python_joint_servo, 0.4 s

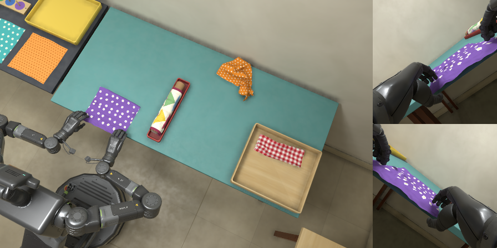R joints 68 51 -93 132 -18 -74 92, 494 -123 10, 61 9 -79, 78 12 61, 42, tips 15 18 124, 21 75 125, 4 75 125, -13 76 122, -28 78 110. L joints 63 43 -88 131 -19 -80 87, 493 91 10, 61 -8 -79, -78 10 -61, 42, tips 15 -18 124, 21 -75 125, 4 -75 125, -13 -76 122, -28 -78 109. Torso joints 187. Base. Camera 291 -616 1626, 25 11 -96, 43 -90 1
right.servo_j([1.190, 0.883, -1.618, 2.308, -0.321, -1.296, 1.603])
right.gripper.move(0.042)
right.move_thumb(0.015, 0.018, 0.124)
right.move_index(0.021, 0.075, 0.125)
right.move_middle(0.004, 0.075, 0.125)
right.move_ring(-0.013, 0.076, 0.122)
right.move_little(-0.028, 0.078, 0.110)
left.servo_j([1.106, 0.757, -1.531, 2.282, -0.329, -1.392, 1.525])
left.gripper.move(0.042)
left.move_thumb(0.015, -0.018, 0.124)
left.move_index(0.021, -0.075, 0.125)
left.move_middle(0.004, -0.075, 0.125)
left.move_ring(-0.013, -0.076, 0.122)
left.move_little(-0.028, -0.078, 0.109)
torso.move(0.187)
base.move(0.000, 0.000, 0.000)

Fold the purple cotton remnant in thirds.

right.servo_j([1.179, 0.881, -1.618, 2.297, -0.352, -1.288, 1.620])
right.gripper.move(0.043)
right.move_index(0.021, 0.076, 0.125)
right.move_middle(0.004, 0.076, 0.125)
right.move_ring(-0.013, 0.077, 0.122)
right.move_little(-0.028, 0.079, 0.110)
left.servo_j([1.104, 0.756, -1.533, 2.275, -0.345, -1.387, 1.527])
left.move_index(0.021, -0.076, 0.125)
left.move_middle(0.004, -0.076, 0.125)
left.move_ring(-0.013, -0.077, 0.122)
